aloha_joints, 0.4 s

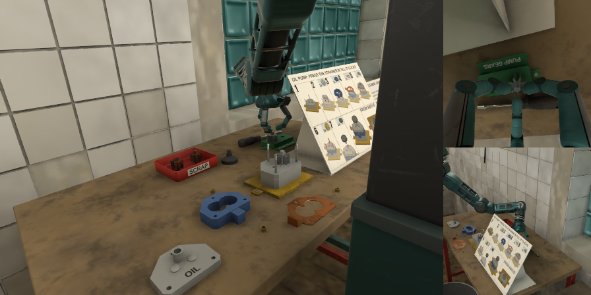R joints 34 42 56 -45 -100 -90, 455 -359 58, -4 -6 -100, 66 75 -7, 24, tips 0 -20 136, 17 10 136, -18 10 136. Torso joints 734. Base. Camera -174 354 346, 75 -57 -34, -63 -78 -8
[0.597, 0.736, 0.982, -0.778, -1.751, -1.578, 0.16, 0.000, -0.020, 0.136, 0.017, 0.010, 0.136, -0.018, 0.010, 0.136, 0.734, 0.000, 0.000, 0.000]

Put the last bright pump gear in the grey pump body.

[0.598, 0.738, 0.921, -0.771, -1.707, -1.535, 0.16, 0.000, -0.020, 0.137, 0.017, 0.010, 0.137, -0.018, 0.011, 0.137, 0.734, 0.000, 0.000, 0.000]
